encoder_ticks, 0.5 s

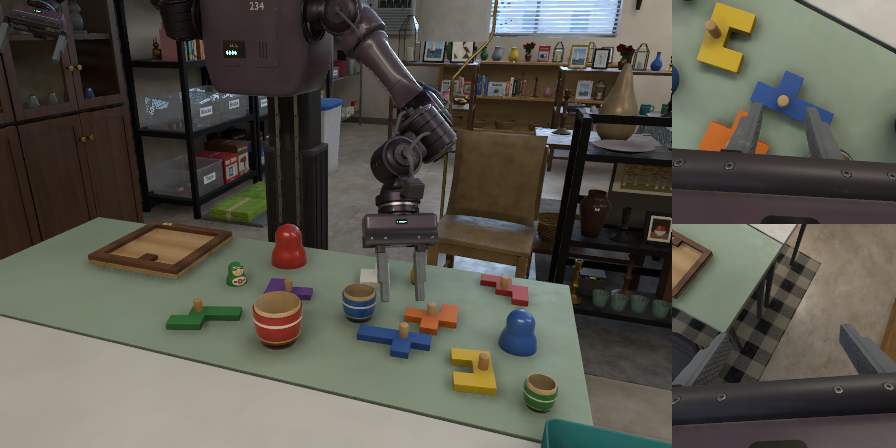R joints 75 141 -62 121 -56 40 -125, 303 -510 391, 64 22 -73, 54 -81 23, 110. L joints 11 44 4 80 -53 -50 -103, 563 505 72, 46 22 -86, 43 -91 0, 42. Torso joints 769. Base. Camera 1236 663 446, -87 -34 -36, -37 93 0
2906,3648,1345,3420,1406,2498,630,110,2176,2549,2095,2960,1439,1476,875,42,769,0,0,2048

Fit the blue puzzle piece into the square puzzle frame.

2906,3648,1345,3420,1406,2498,630,110,2200,2547,2051,2904,1498,1503,832,42,769,0,0,2048
